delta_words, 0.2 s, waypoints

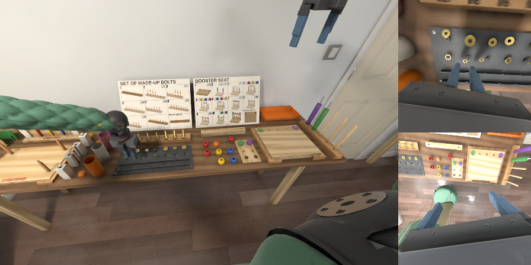R 333 95 531, 0 100 0, 92 0 40, 110. L -333 577 486, 0 100 0, 100 0 -7, 22. Base. Camera 620, 0 66 75, 100 0 0

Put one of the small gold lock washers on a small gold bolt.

R up 1 tipaway 0 L down 4 tipaway 1 B499500500
